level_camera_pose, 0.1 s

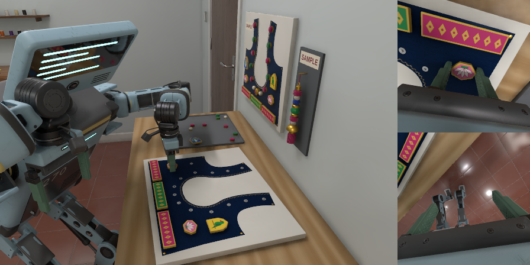R -294 371 501, 0 100 0, -36 0 -93, 110. L -109 554 889, 0 100 0, -24 0 97, 48. Base. Camera 590, -1 43 90, 100 1 0
R427593375500600500464500407110 L473638472500600500476500597048 B500500500

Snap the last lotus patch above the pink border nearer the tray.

L473637472500600500476500597039
